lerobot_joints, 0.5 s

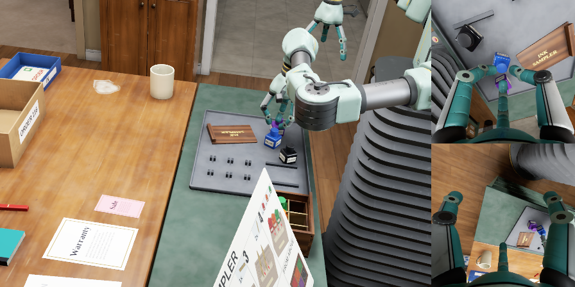R joints 99 43 -82 127 -117 120 135, 380 -174 1021, 0 0 -100, 0 100 0, 142, tips 0 -82 147, 71 41 147, -71 41 147. L joints 78 31 -82 114 -146 120 62, 460 119 891, 9 4 -99, 92 38 10, 26, tips 0 21 147, 18 -11 146, -18 -11 147. Torso joints 345. Base. Camera 394 1377 1635, 15 -81 -56, -96 -25 10
{"right_j1.pos": 99.1, "right_j2.pos": 43.3, "right_j3.pos": -82.4, "right_j4.pos": 127.1, "right_j5.pos": -117.0, "right_j6.pos": 119.5, "right_j7.pos": 134.6, "right_grip.pos": 100, "right_thumb_x.pos": 0.0, "right_thumb_y.pos": -81.8, "right_thumb_z.pos": 146.7, "right_index_x.pos": 70.7, "right_index_y.pos": 40.8, "right_index_z.pos": 146.7, "right_middle_x.pos": -70.7, "right_middle_y.pos": 40.8, "right_middle_z.pos": 146.7, "left_j1.pos": 78.0, "left_j2.pos": 31.0, "left_j3.pos": -82.1, "left_j4.pos": 113.5, "left_j5.pos": -145.7, "left_j6.pos": 120.0, "left_j7.pos": 62.1, "left_grip.pos": 18, "left_thumb_x.pos": 0.0, "left_thumb_y.pos": 21.0, "left_thumb_z.pos": 146.5, "left_index_x.pos": 18.5, "left_index_y.pos": -10.7, "left_index_z.pos": 146.4, "left_middle_x.pos": -18.1, "left_middle_y.pos": -10.6, "left_middle_z.pos": 147.0, "t1.pos": 345.3, "forward.pos": 0.0, "left.pos": 0.0, "turn_left.pos": 0.0}

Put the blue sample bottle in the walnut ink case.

{"right_j1.pos": 99.1, "right_j2.pos": 43.3, "right_j3.pos": -82.4, "right_j4.pos": 127.1, "right_j5.pos": -117.1, "right_j6.pos": 119.5, "right_j7.pos": 134.6, "right_grip.pos": 100, "right_thumb_x.pos": 0.0, "right_thumb_y.pos": -81.8, "right_thumb_z.pos": 146.7, "right_index_x.pos": 70.7, "right_index_y.pos": 40.8, "right_index_z.pos": 146.8, "right_middle_x.pos": -70.7, "right_middle_y.pos": 40.8, "right_middle_z.pos": 146.8, "left_j1.pos": 75.6, "left_j2.pos": 31.7, "left_j3.pos": -83.4, "left_j4.pos": 113.3, "left_j5.pos": -146.7, "left_j6.pos": 116.5, "left_j7.pos": 59.4, "left_grip.pos": 24, "left_thumb_x.pos": 0.0, "left_thumb_y.pos": 25.0, "left_thumb_z.pos": 146.5, "left_index_x.pos": 21.5, "left_index_y.pos": -12.7, "left_index_z.pos": 146.4, "left_middle_x.pos": -21.1, "left_middle_y.pos": -12.6, "left_middle_z.pos": 146.0, "t1.pos": 345.3, "forward.pos": -0.1, "left.pos": -0.1, "turn_left.pos": 0.0}
